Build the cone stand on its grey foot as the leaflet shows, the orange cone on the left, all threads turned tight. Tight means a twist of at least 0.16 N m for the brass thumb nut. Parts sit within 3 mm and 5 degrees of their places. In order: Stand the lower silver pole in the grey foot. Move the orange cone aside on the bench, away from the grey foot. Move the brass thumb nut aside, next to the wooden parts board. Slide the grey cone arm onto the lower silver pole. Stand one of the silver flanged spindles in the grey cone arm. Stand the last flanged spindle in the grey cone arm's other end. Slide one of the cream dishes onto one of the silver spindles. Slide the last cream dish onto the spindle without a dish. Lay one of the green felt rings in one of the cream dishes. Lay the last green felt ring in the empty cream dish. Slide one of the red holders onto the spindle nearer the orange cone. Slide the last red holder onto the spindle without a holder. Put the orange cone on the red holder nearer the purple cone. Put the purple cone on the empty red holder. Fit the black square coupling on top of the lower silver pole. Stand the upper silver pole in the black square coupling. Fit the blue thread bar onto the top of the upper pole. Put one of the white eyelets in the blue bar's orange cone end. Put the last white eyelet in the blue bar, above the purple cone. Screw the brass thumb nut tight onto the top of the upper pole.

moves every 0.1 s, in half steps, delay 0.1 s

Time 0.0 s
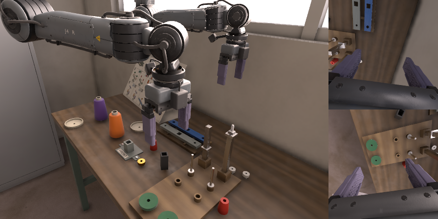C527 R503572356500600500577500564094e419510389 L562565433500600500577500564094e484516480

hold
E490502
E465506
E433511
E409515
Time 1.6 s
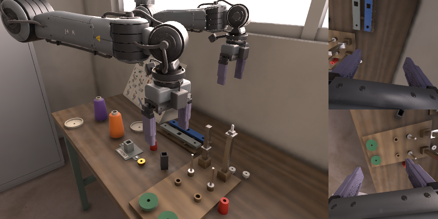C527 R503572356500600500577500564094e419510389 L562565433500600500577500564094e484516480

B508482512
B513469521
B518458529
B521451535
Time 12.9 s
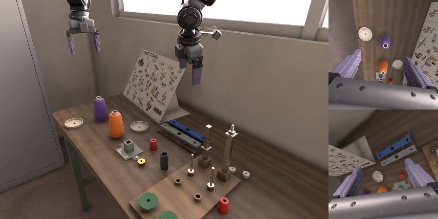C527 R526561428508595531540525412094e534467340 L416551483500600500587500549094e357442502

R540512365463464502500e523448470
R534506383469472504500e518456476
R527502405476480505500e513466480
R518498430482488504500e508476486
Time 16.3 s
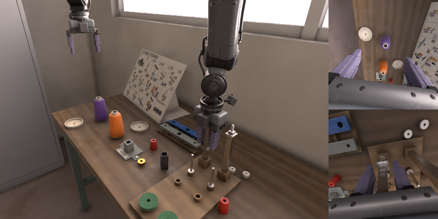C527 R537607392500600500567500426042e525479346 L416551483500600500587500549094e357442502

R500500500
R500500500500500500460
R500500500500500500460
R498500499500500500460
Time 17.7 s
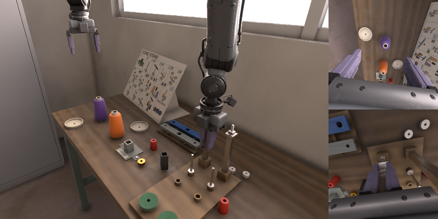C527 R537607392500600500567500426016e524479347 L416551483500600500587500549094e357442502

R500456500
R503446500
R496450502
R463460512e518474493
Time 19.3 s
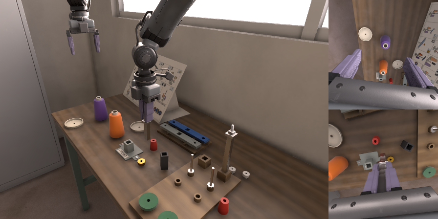C527 R484591408500600500564500423016e519481357 L416551484500600500587500549094e357442502

R421518525500502500500
R452526514
R486526505
R503516500
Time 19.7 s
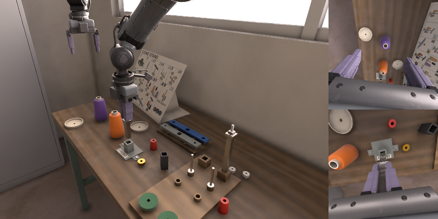C527 R468595414500600500563500423016e509486365 L416551484500600500587500549094e357442502

hold
R500500500
hold
hold
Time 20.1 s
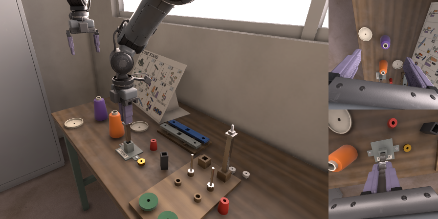C527 R468597413500600500563500423016e508487365 L416551483500600500587500549094e357442502

hold
R499502502
R499508502
R497512500
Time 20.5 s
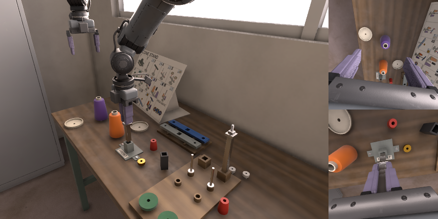C527 R468597414500600500563500423016e508487365 L416551483500600500587500549094e357442502

R498512499
R500512500
R500510500
hold
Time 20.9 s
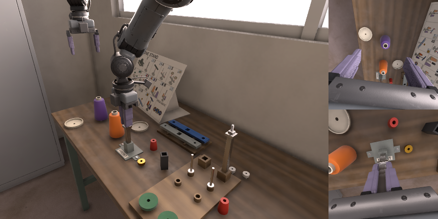C527 R468600414500600500563500423016e506488365 L416551483500600500587500549094e357442502

hold
hold
R502514501
R500528500
R500532500
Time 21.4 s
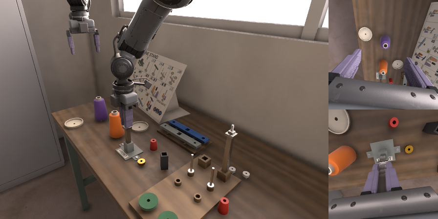C527 R468602414500600499563500423016e505489365 L416551483500600500587500549094e357442502

R500530500
R500522500
R500512500
R500506500
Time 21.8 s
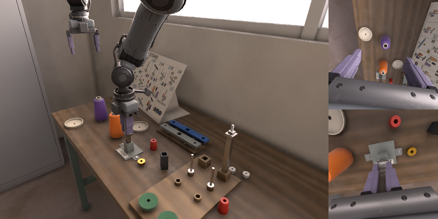C527 R468608413500600500563500423016e501491366 L416551483500600500587500549094e357442502

hold
hold
R500502500502500501510
hold
hold
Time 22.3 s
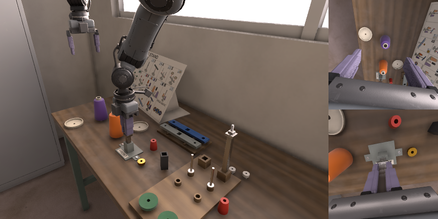C527 R468609413500600500563500423016e501491366 L416551483500600500587500549094e357442502

hold
hold
hold
hold
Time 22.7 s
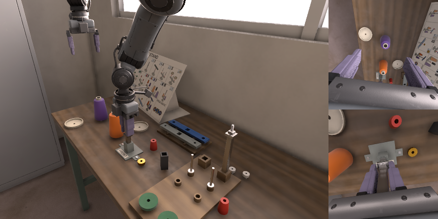C527 R468609414500600500563500423026e501491366 L416551483500600500587500549094e357442502

hold
hold
hold
hold
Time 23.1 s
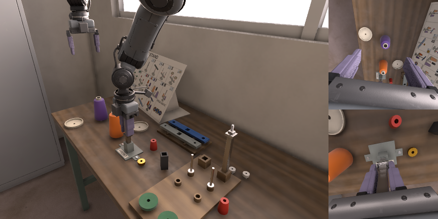C527 R468609413500600500563500423026e501491366 L416551483500600500587500549094e357442502

hold
hold
R500472500 L523530473500502500482
R500442500 L544560445500504500500e582536517
R507434498 L554570433500504500500
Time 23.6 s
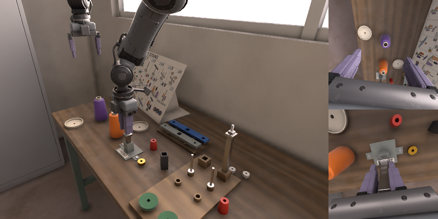C527 R467605414499600501564501423026e503490365 L419556480500600500587500549094e360444503

R500436500 L553568437501504498500
R497434500 L548568436500504500500
R504436495498502499516 L551568436500504500500
R527446471498518499500 L554568435
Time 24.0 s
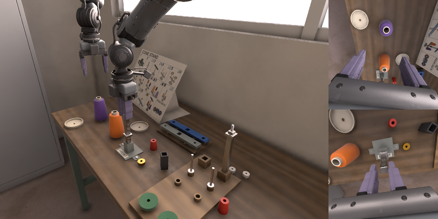C527 R468590413500600501563501423026e510485364 L431572465500600500589500546076e382456504

R547456441500534500500e557478438 L551568436500504500500
R562464422500544500500 L552568434
R563468420499546502500 L554568435501504498500e576558452
R562468422499546502500 L550568437501504498500e571556446
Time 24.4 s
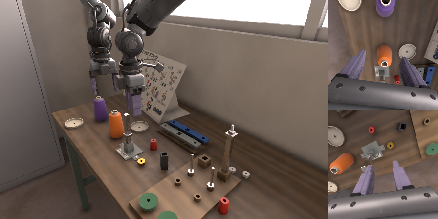C527 R479580400500600500541500409042e522480352 L443587451500600500590500544076e400470496

R564468423500544500500 L547562441500504500500e561550443
R562470424500544500500 L528538463e535530464
R561470423500546500500 L508512489
R560468425500546500500
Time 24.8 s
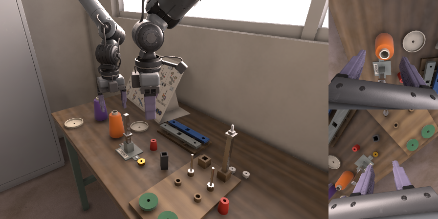C527 R493573383500600500507500400042e531474330 L451598440499600500591500542076e413480485

R561468423499544502500
R564470423499544502500
R564470423498546499500
R561468423498546499500 L500500500
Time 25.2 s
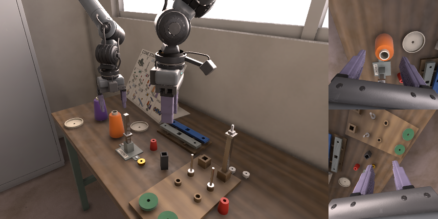C527 R507566366500600500472500404042e534466306 L451598441500600500591500542076e413480485

R562468422500544500500
R564468423500544500500e481444416
R559472429500542500500e480448430
R534482458500524500500
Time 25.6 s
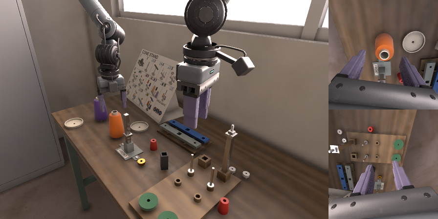C527 R521558348500600500441500419042e530454286 L451598441500600500591500542076e413480485

R508494486500508500500
hold
hold
hold
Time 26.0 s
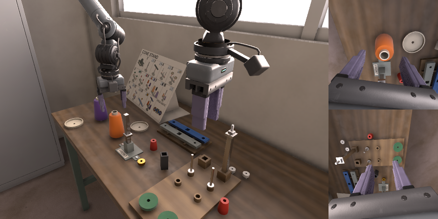C527 R523557345500600500435500424042e529450281 L451598441500600500591500542076e413481485

hold
hold
L502508501
L503520502
L502534501
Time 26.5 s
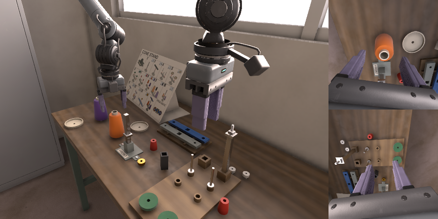C527 R523557345500600500435500424042e529450281 L451598441500600500591500542076e413481485

L500546500
L500550500
L500548500
L500540500
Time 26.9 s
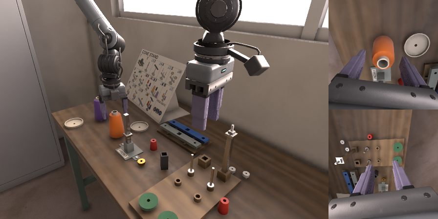C527 R523557345500600500435500424042e529450281 L451608441499600500591500542076e414486480

L500530500
hold
L500504500
hold
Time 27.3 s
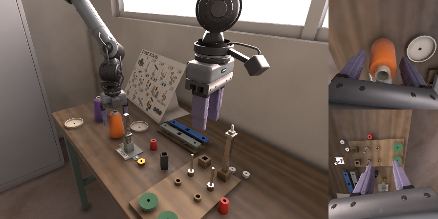C527 R523557345500600500435500424042e529450281 L451614441500600500591500542076e415489477

L498500499500500500460
L500500500500500500460
L500500500500500500460
hold
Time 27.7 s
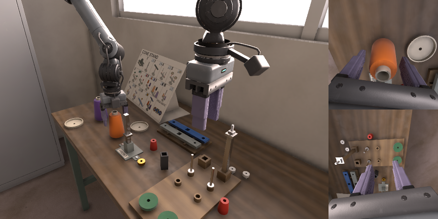C527 R523557345500600500435500424042e529450281 L451615441500600500591500542076e415489477

L500500500500500500460
L500500500500500500490
L500500500500500500490
L500500500500500500490
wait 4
L500488500e504488508
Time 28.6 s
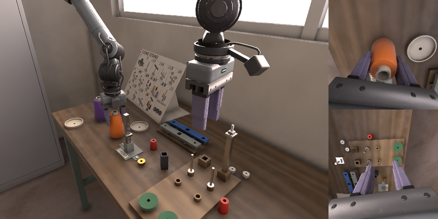C527 R523557345500600500435500424042e529450281 L451615441500600500591500542052e414489477

L494476501
L468474499
L437476497
L419484494
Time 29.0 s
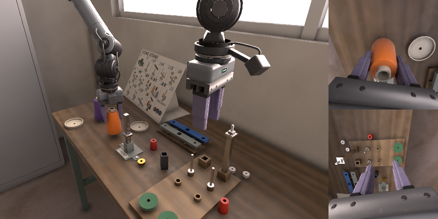C527 R523557345500600500435500424042e529450281 L447610441500600500591500542052e413486480

R500500500 L418492496
L419498494
L419500494e457492517
L419508494e460496513
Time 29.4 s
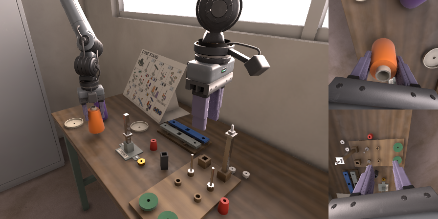C527 R523557345500600500435500424042e529450281 L428608440500600500591500542052e401485486

L429518494e453508502
L457526497e459516491
L486528499e482518487
L502518501
